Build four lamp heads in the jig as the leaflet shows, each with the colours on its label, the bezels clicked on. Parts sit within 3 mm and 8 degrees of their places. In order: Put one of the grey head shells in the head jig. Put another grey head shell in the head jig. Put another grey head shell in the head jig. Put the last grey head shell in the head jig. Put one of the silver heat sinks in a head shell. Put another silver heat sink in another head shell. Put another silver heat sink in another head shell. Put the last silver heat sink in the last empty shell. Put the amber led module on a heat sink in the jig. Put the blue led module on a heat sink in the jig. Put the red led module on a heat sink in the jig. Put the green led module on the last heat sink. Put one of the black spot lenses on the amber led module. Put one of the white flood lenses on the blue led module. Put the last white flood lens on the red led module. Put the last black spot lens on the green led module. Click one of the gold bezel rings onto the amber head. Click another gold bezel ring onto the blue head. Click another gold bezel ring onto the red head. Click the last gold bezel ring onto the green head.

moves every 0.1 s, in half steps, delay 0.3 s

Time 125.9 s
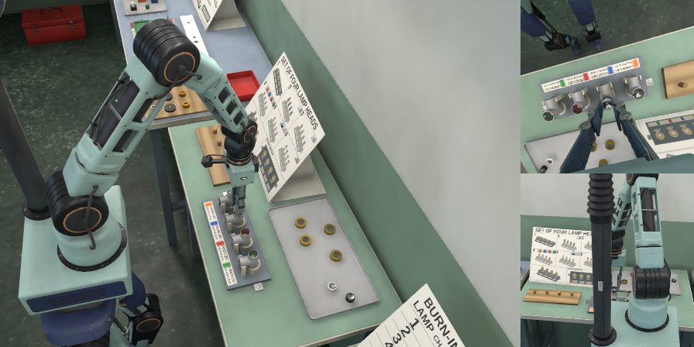C547 R497764470500600500471500596023e466620436

R500508500
R500508500
R500508500
R500506500
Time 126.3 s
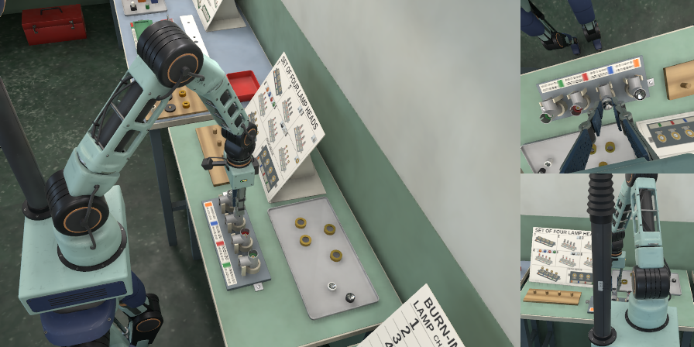C547 R497766470500600500471500596023e467621437

hold
hold
hold
R500500500500500500517
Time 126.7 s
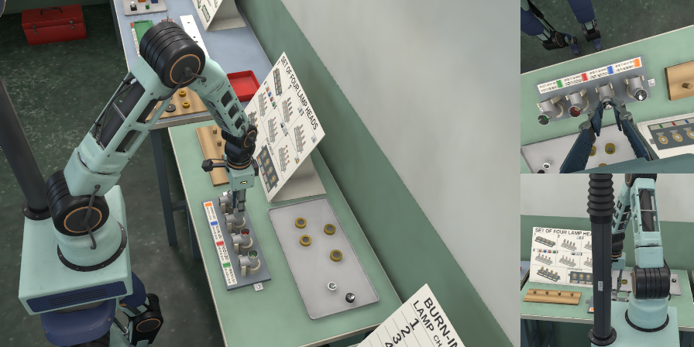C547 R497767470500600500471500596023e468622438

hold
hold
hold
hold
hold
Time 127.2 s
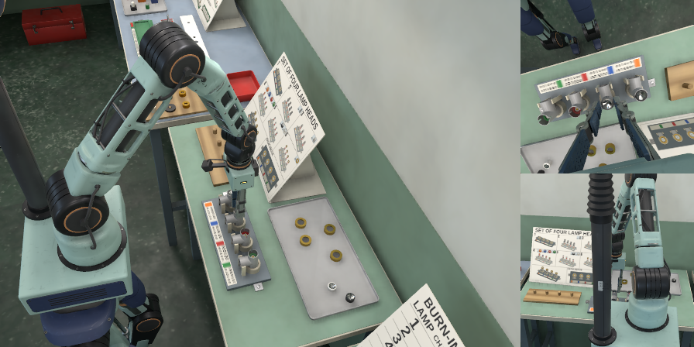C547 R497767470500600500471500596040e468622438

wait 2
R500496500
R502490499
R511480490e500490477
R525474482
R551482462
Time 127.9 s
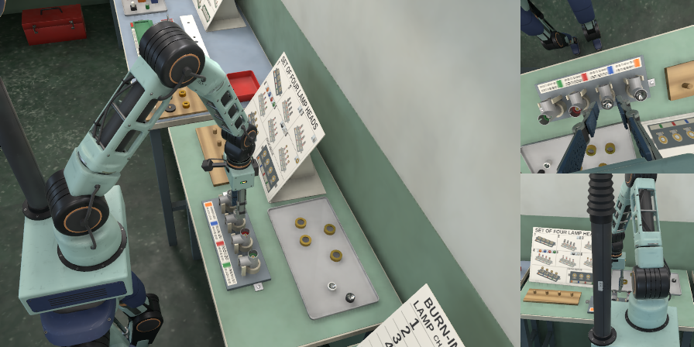C547 R497767470500600500471500596040e468622437

R575496443
R585508435
R588510432
R585512435
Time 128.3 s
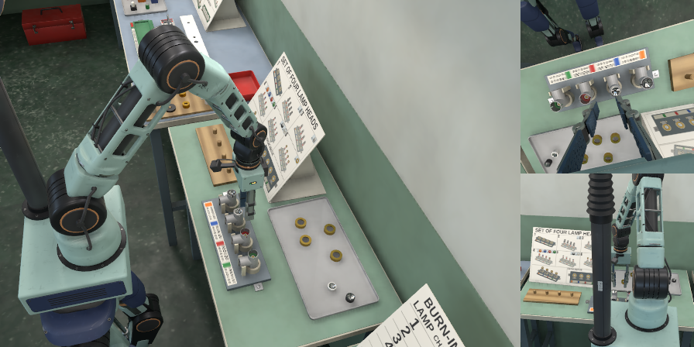C547 R505762464500600500471500596040e469621431

R587514434
R585516435
R585516435
R585516435501502498500
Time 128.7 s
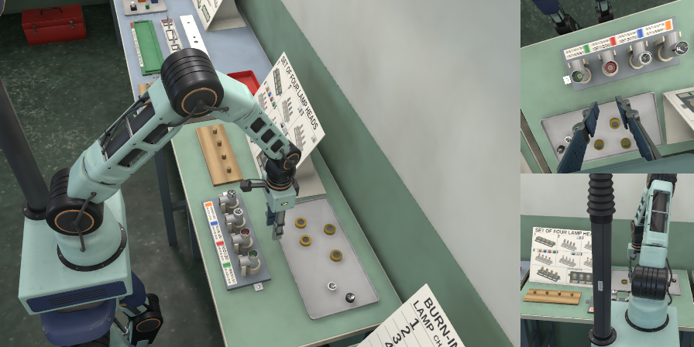C547 R525765449499600500471500596040e478626422

R586516433
R586516433
R583518437
R570520446
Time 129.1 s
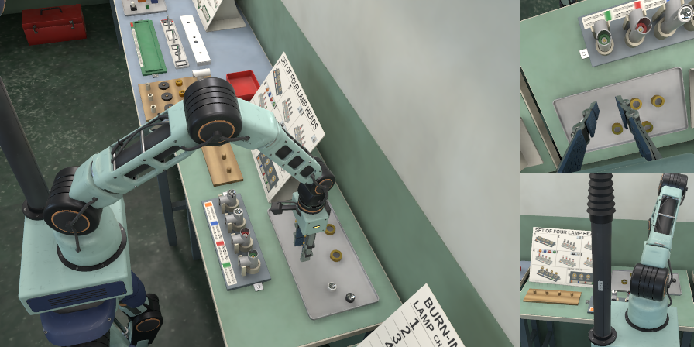C547 R546768432499600500472500596040e489637411

R552524460
R530524479
R512524493
R502518499
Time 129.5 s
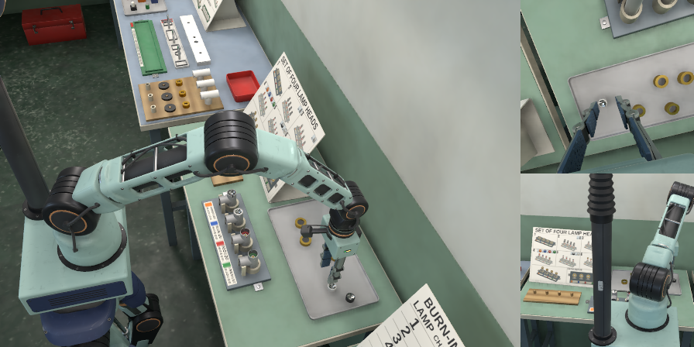C547 R560772421499600500472500596040e494645406

R500508500
R498502499
hold
hold
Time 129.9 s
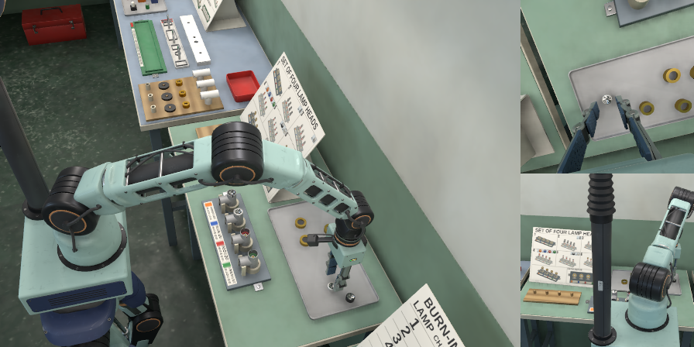C547 R562777420500600500471500596040e497651405

hold
R500514500
R500528500
R500534500
R500526500
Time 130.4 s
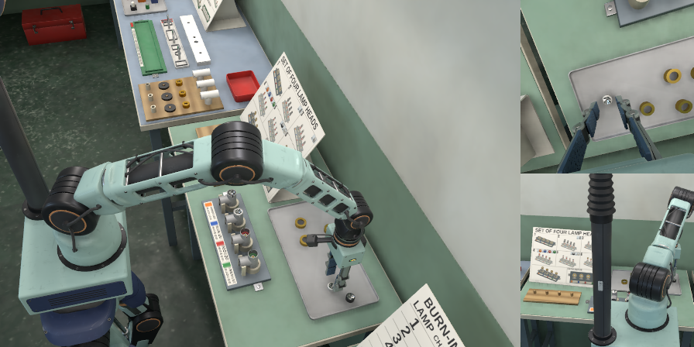C547 R562777420500600500471500596040e498651405

R498516499
R500508500
hold
hold
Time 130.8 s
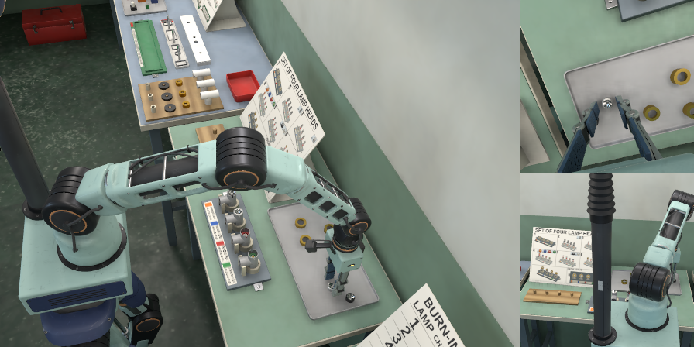C547 R562783419500600500472500596040e499655405

R499498502500500500473
hold
R500500500
hold
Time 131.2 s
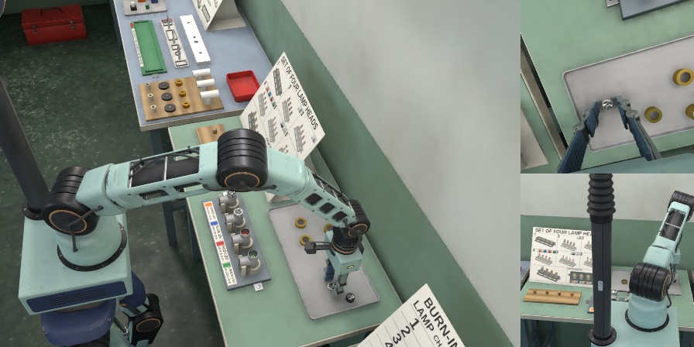C547 R562784419500600500472500596040e499655405

hold
hold
hold
hold
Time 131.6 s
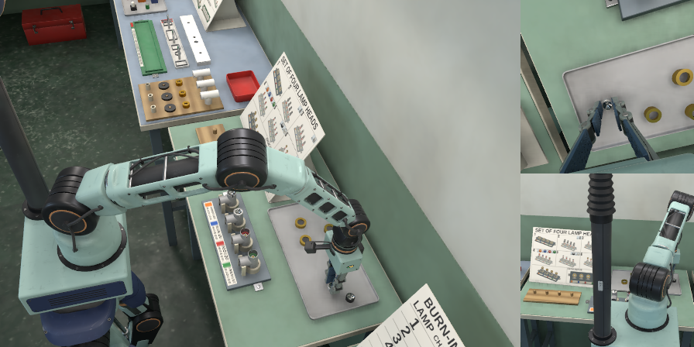C547 R562784419500600500471500596023e499655405

R500490500
R498476501
R485462509
R469456517
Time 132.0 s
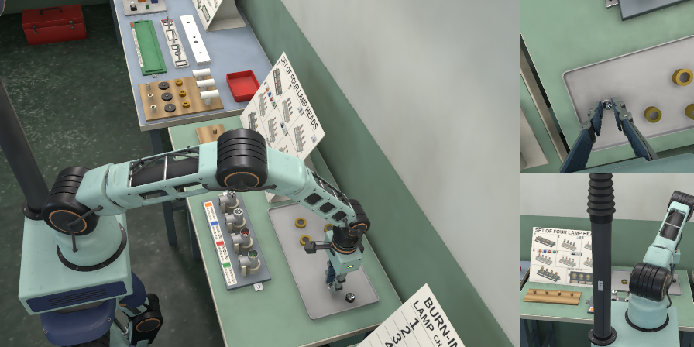C547 R562783419500600500471500596022e499655405

R444458531e469442507
R422462544
R411464547
R409464549
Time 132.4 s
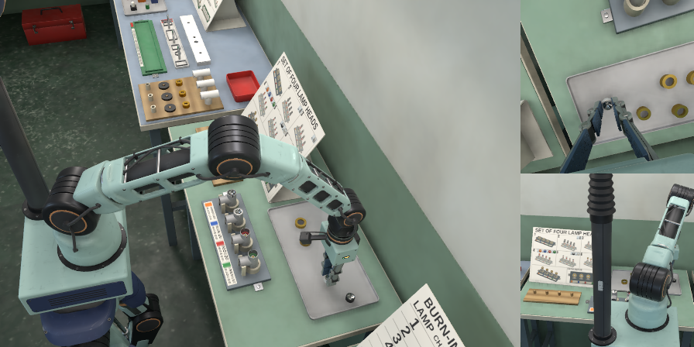C547 R557775422501600500472500596022e496648406

R409466549
R409466549
R411468547
R411470549
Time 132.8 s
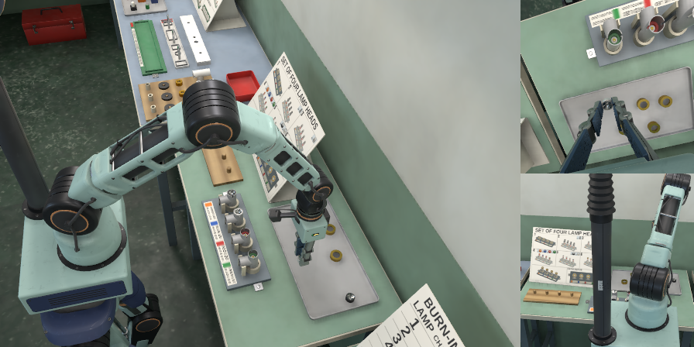C547 R538768433501600500472501596022e486633411

R409476549
R413482548
R425492541
R442504530
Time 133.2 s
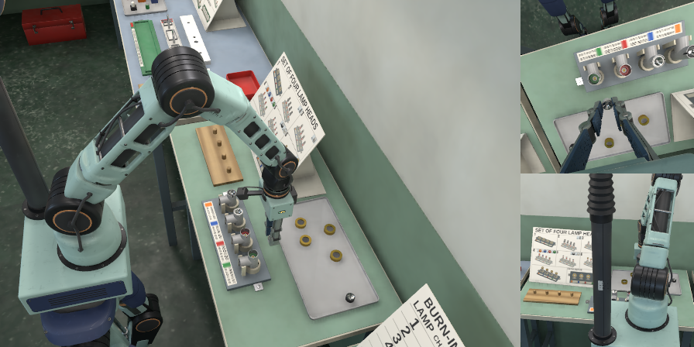C547 R516760445501600500472500596022e472620419

R466514518
R488520507
R498516501
R500508500
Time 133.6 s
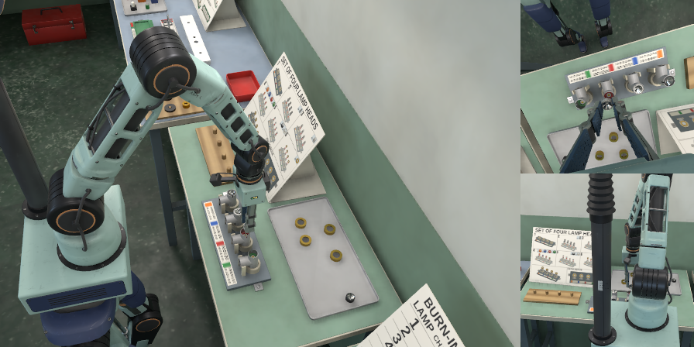C547 R503760452501600500472500596022e466617423

R500504500
R500502500500498500500
hold
hold
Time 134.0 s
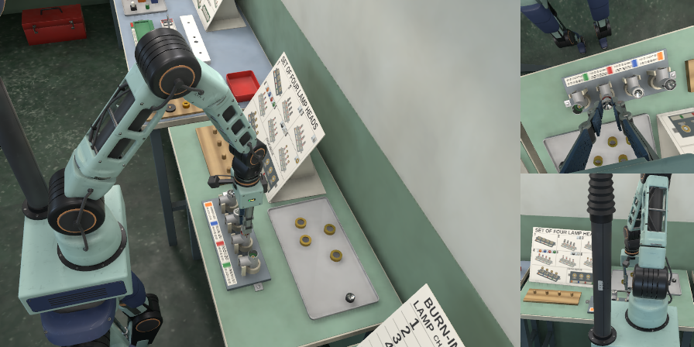C547 R502763452500600500472500596022e468618425

R500502500
R500506500
R502508501
R502508501
R500510500
